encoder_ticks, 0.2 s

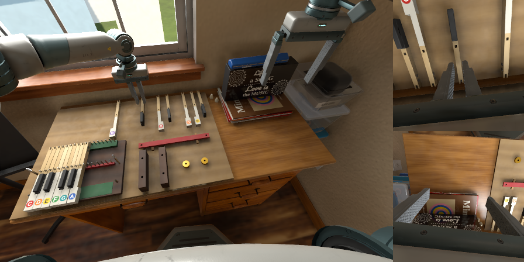R joints 109 55 -88 112 -73 102 -121, 527 -310 281, 0 0 -100, 0 100 0, 128. L joints 94 28 -106 75 -83 77 -128, 721 203 59, 0 0 -100, -11 99 0, 19. Torso joints 648. Base. Camera 130 -7 575, 60 -5 -79, -8 -100 0
3288,2677,1047,3324,1216,3208,670,128,3116,2372,843,2906,1099,2924,589,19,648,0,0,2048

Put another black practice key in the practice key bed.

3287,2678,1046,3325,1214,3207,670,128,3102,2369,835,2899,1093,2907,588,19,650,0,0,2048
